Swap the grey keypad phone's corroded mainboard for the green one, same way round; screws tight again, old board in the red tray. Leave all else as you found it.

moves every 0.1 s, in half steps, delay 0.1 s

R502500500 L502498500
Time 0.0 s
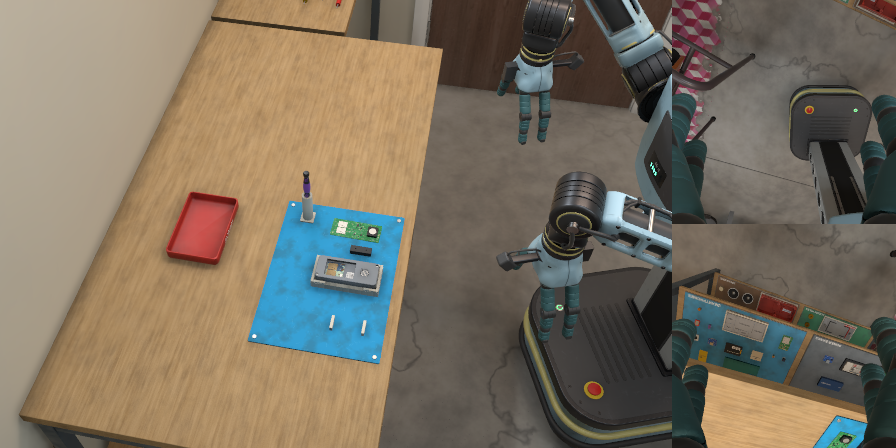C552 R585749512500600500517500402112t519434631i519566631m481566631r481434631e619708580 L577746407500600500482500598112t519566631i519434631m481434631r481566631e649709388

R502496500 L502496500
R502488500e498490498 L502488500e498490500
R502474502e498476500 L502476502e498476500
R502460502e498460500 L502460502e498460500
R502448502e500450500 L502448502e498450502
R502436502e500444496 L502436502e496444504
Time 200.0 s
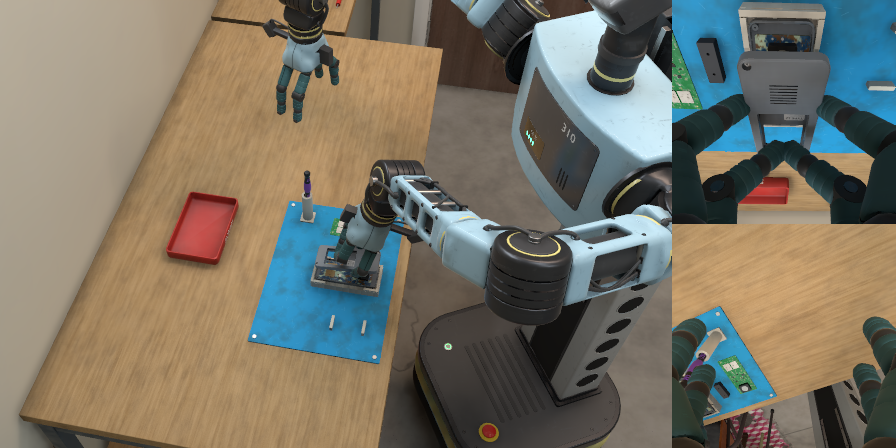C552 R484737511501600500550500586095t519445631i519556632m481556631r481444631e533690569 L504764438464593506483500401041t519528630i519471631m481496630r481505630e559683371

R518498456497410494500t500511500i500490500m500489500r500511500 L530480367e587490400
R518498452497404492500t500511500i500490500m500489500r500511500 L531486357e597500399
R518500452499402492500t500511500i500489500m500489500r500511500 L531488353e606508404
R518498452499400492500t500511500i500490500m500489500r500511500 L531488355500502498500e611518414
R518498452501400492500t500511500i500489500m500489500r500511500 L531490353e616522423
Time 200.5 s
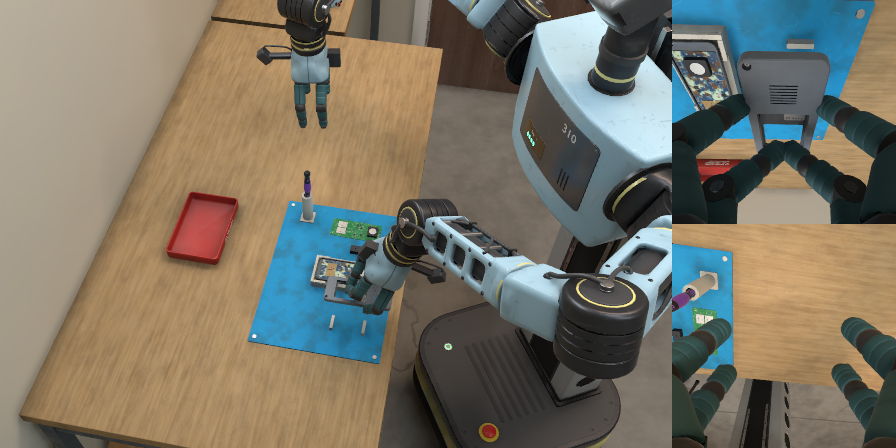C552 R487737503506600501490499600065t519461632i519543632m481541631r481459631e528687564 L509759412460591507483500401041t519528630i519471631m481496630r481505630e579683351

R518498452501400492500t500512500i500489500m500488500r500512500 L531490353e619532433
R518500452503400492500t500511500i500489500m500488500r500512500 L530490359e615548442
R520500452505398493500t500506499i500488499m500494499r500506499 L528490369498500500500e603550457
R520500452505398493500t500503499i500494499m500494499r500506499 L525494393
R520498452506400495500m500499500r500501500 L519494420
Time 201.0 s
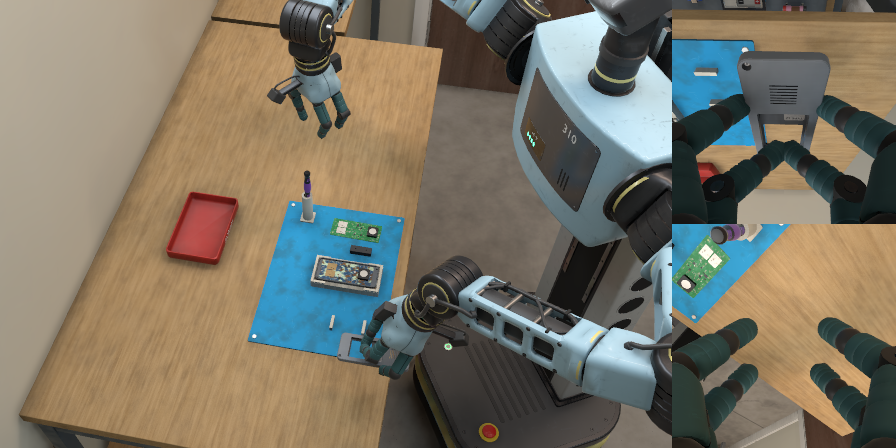C552 R491737493508599509428499569035t519476631i519527631m481526631r481474631e522684555 L515757384460591508482501402041t519528630i519471631m481496630r481505630e602691340

R520500454506400495500t500505499i500494498m500493498r500507498 L512496453
R520500454508400497500t500501500i500497500m500498500r500502500
R520500454508400497500t500505499i500491498m500491498r500509498
R520500454508400499500t500498501i500500501m500501501r500499501e482488453
R520498454508400499500e486486459
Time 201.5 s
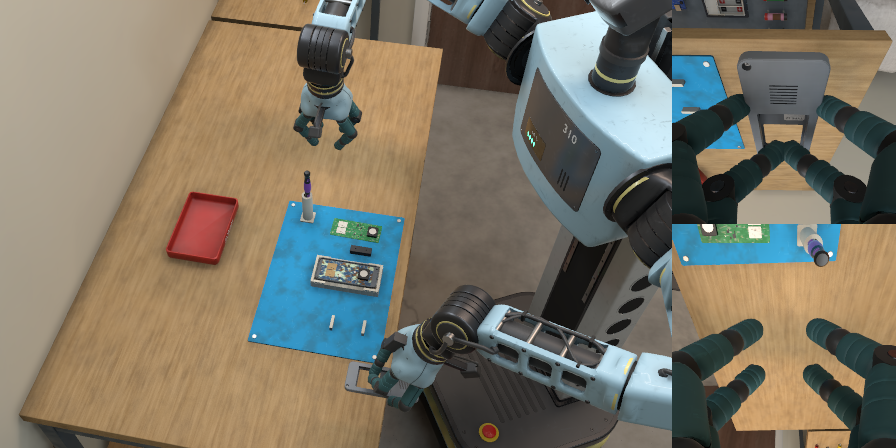C552 R494737484501598518400500506024t519480630i519520630m481520630r481480630e518682546 L517757376460591507482500402041t519528630i519471631m481496630r481505630e606693339

R520500454508400501500e489488463
R520500454506398501500e489492469
R520502456506398503500e492494473
R520504458507400505500i500501500e492498479
R521508460505400506500e495500484
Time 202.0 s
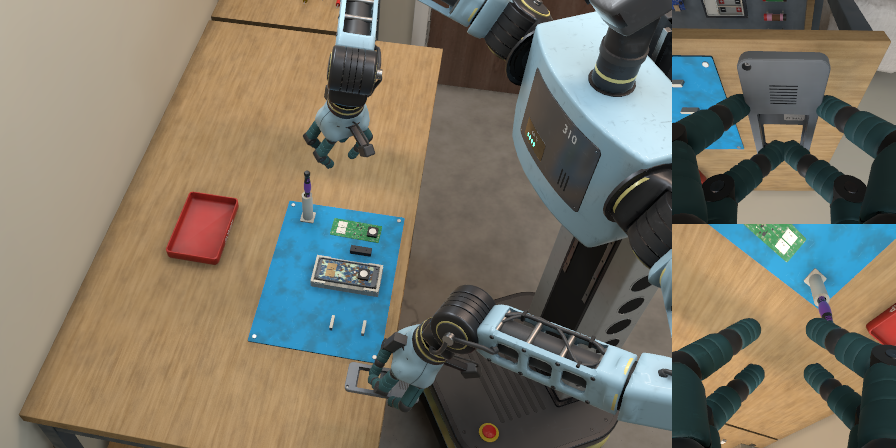C552 R498737474486597519420500440029t519477631i519522631m481523631r481477631e516680539 L517757376460591507482500402041t519528630i519471631m481496630r481505630e606693339

R519510460505400506500e495502490
R518514458503402506500
R523524444503422506500
R531540425500444504500
R536562406500470502500
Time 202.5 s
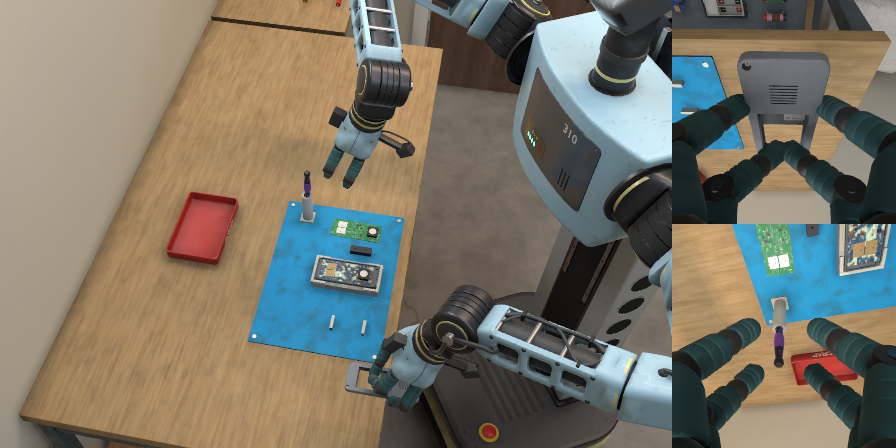C552 R501740465472596508473500404030t519477631i519523631m481523631r481477631e514681535 L517757376460591507482500402041t519528630i519471631m481496630r481505630e606693339

R539582398
R539592398
R538594404
R531580423
R525560442
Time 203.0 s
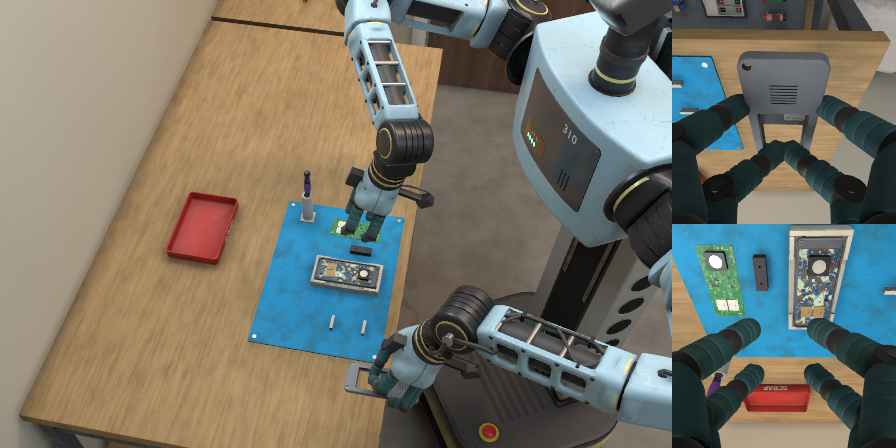C552 R508757445471596507482501402030t519477631i519523631m481523631r481477631e510687512 L517757376460591507482500402041t519528630i519471631m481496630r481505630e606693339

R515536467
hold
hold
hold
hold
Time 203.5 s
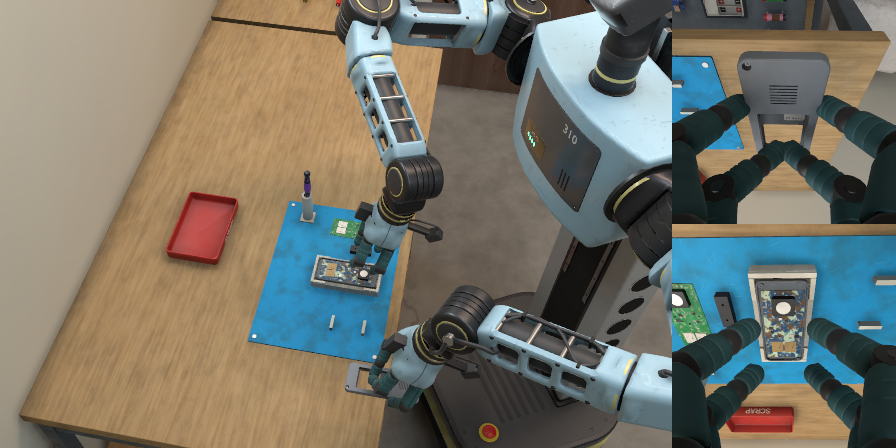C552 R511763439471596506481500402030t519477631i519523631m481523631r481477631e510690507 L517757376460591507482500402041t519528630i519471631m481496630r481505630e606692339

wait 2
L500498504
R501500506
hold
L500498504
hold
R500498502
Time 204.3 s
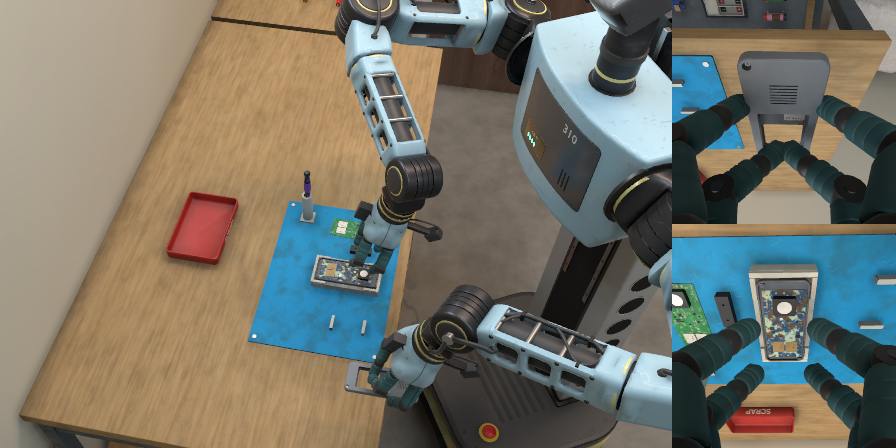C552 R511763439471596506481500402030t519477631i519523631m481523631r481477631e510690508 L516757376460591507482500402041t519528630i519471631m481496630r481505630e606692339

hold
R498502502500498502500t500501500i500499500m500499500r500501500
R490520505501498510500t500507498i500490497m500489497r500511497
R480540506504498518500t500503500i500496500m500497500r500503500e502504482
R478548506504498520500t500509497i500486496m500486496r500514496
R480548506502498518500t500499501i500502501m500503501r500498501 Lt500475492i500540481
R488540505501500512500
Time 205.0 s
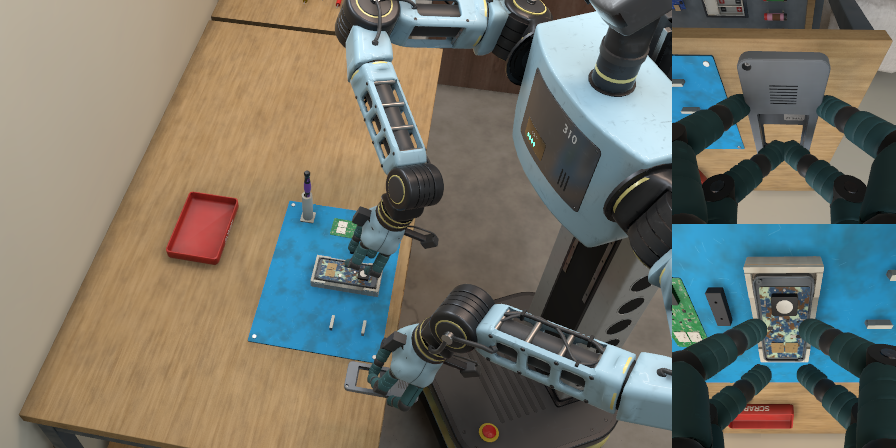C552 R507769439463593507482501402014t519484630i519514629m481514629r481486629e510691505 L516757376460591507482500402041t519528630i519471631m481496630r481505630e606693339

R494534505
R500522502m500503501
R502512502
hold
Rt500505500i500496500m500495500r500504500
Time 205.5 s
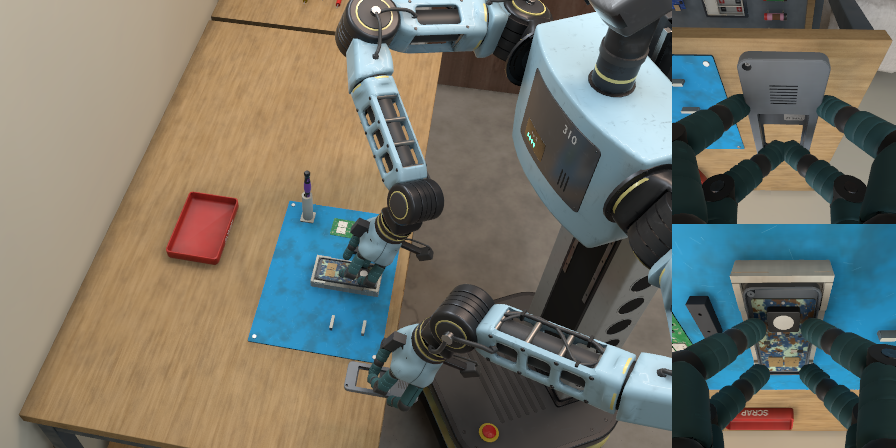C552 R506774439460591507482500402022t519481631i519519631m481519631r481481631e510693503 L516757376460591507482500402041t519528630i519471631m481496630r481505630e606693339

hold
Rt500506500m500495500r500505500
Rt500500499i500501500m500495500r500504500
Rt500500499m500495500r500504500
Rm500495500r500504500
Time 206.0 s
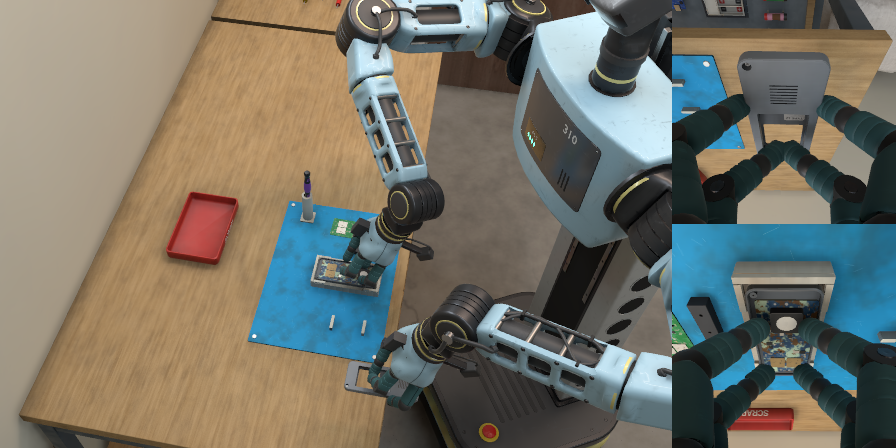C552 R506774440460591507482500402018t519484631i519518631m481513631r481487631e510693503 L516757376460591507482500402041t519528630i519471631m481496630r481505630e606693339

Rm500495500r500504500
Rm500495500r500504500
Rm500495500r500504500
Rm500496500r500505500
Rm500499500r500501500
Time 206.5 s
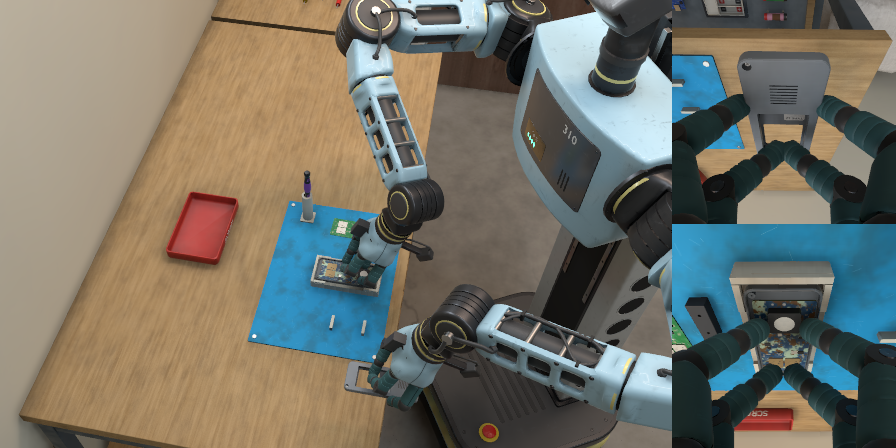C552 R506774439460591507482500402019t519483631i519518631m481506631r481492631e510693503 L516757376460591507482500402041t519528630i519471631m481496630r481505630e606693339

Rt500510496i500485494m500485492r500514492
Rt500520491i500471486m500472482r500527483
Rt500521490i500469483m500469478r500531479
Ri500475486r500529480
Rt500511495i500482491m500477485r500522486
Rt500507498i500489496m500483491r500516492
hold
Rt500508497i500487494m500481489r500518490
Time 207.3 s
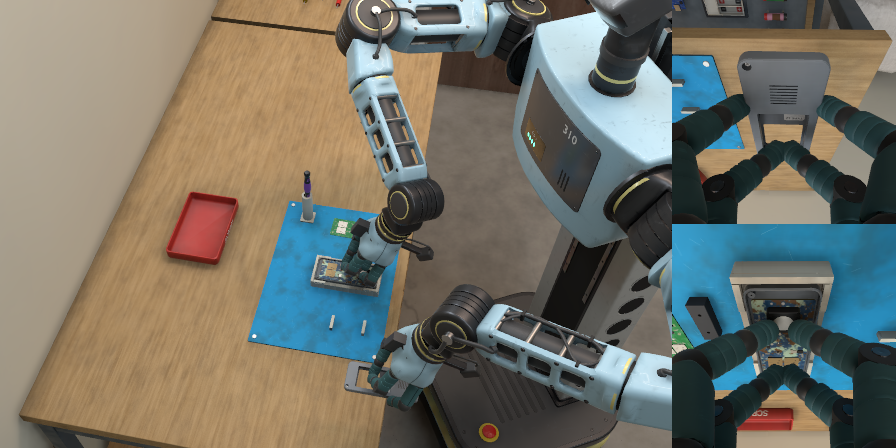C552 R506774439460591507482500402005t518489629i519511629m481504630r481494630e510693503 L516757376460591507482500402041t519528630i519471631m481496630r481505630e606693339

Rt500511495i500483492m500478486r500522487
Rt500513493i500480489m500474483r500525484
Rt500515492i500476486m500471480r500528481
Rt500518490i500473483m500469477r500531478
R500500502t500520489i500470481m500466474r500533475
R500496502
R500492502
R500488502t500518490i500473483m500469477r500530478
R502482502t500512494i500481490m500476485r500523486
R502478504t500507497i500489495m500484491r500516492
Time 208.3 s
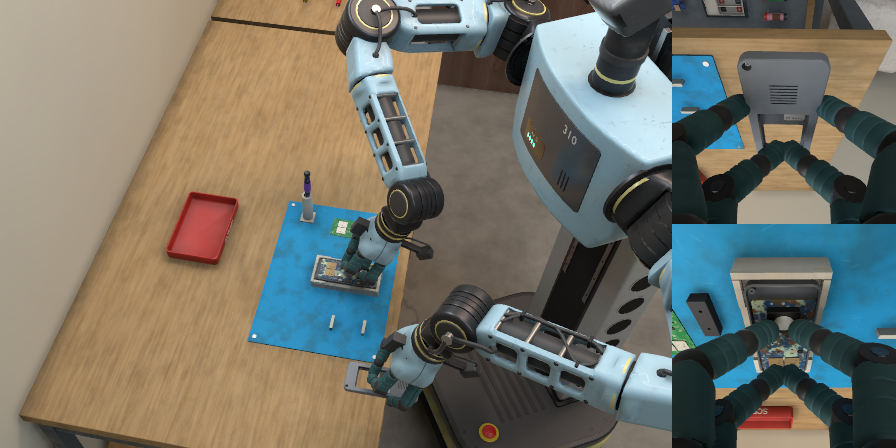C552 R506773439460591507482500402005t518489629i519511629m481504630r481494630e510692504 L516757376460591507482500402041t519528630i519471631m481496630r481505630e606693339

R502472504
R500468504
R500462502
R500462502
R502468502
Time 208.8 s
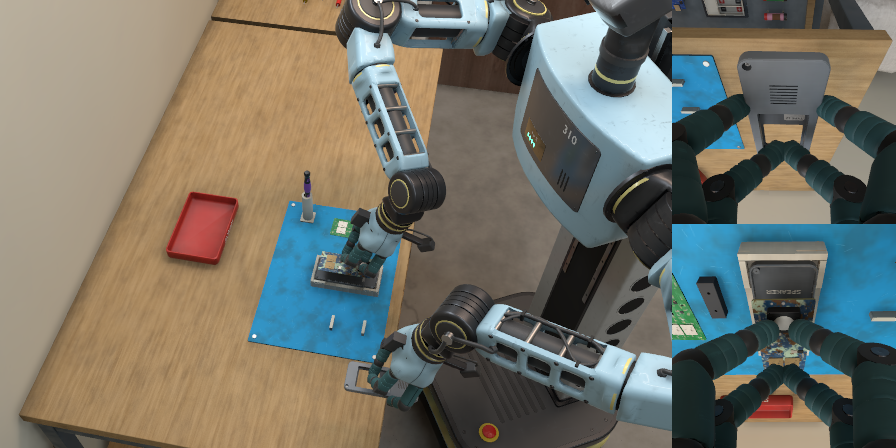C552 R506766440460591507482500402005t518489629i519511629m481505631r481494630e511689505 L516757376460591507482500402041t519528630i519471631m481496630r481505630e606693339

hold
hold
hold
hold
R492494503500518496500
R484488501497540490500
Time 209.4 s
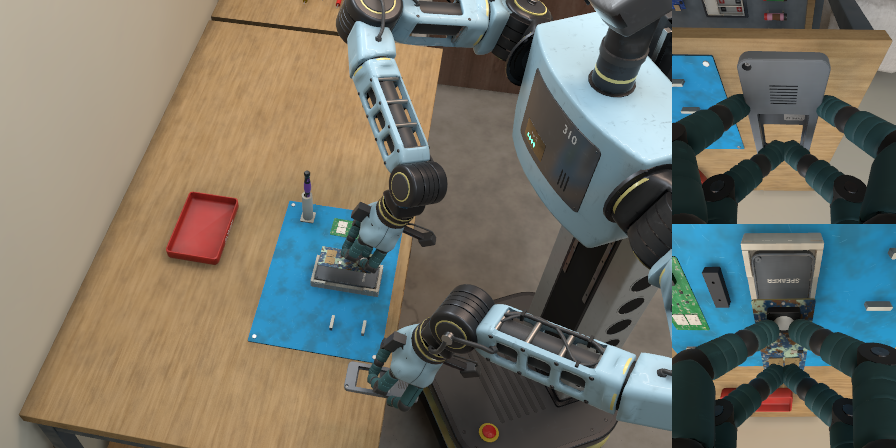C552 R506764440460591507482500402005t518489629i519511629m481505631r481494630e511688505 L516757376460591507482500402041t519528630i519471631m481496630r481505630e606693339

R470482501493570485500
R460478502488592481500
R454474502484608479500t500508497i500487494m500481490r500518490
R450472504480616480500t500510495i500483491m500478486r500522487
R448472507476620482500t500513494i500479489m500475483r500525484
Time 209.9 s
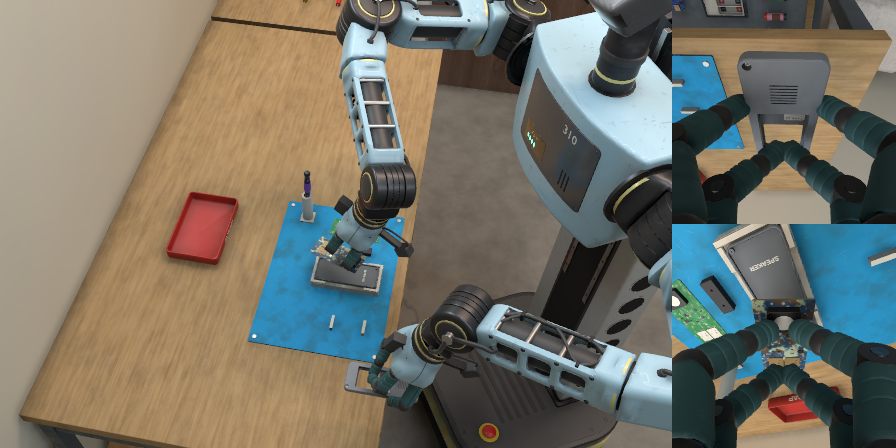C552 R500760440478596518434499425005t518489629i519511629m481505631r481494630e510691505 L516757376460591507482500402041t519528630i519471631m481496630r481505630e606693339

R449474509475622486500t500515492i500476486m500471480r500528481
R447476513473624492500t500517490i500473483m500469477r500531478
R445478515476624496500t500520489i500470481m500466474r500533475
R439480519482624502500i500470480e496500524
R436484522486626503500e498498518
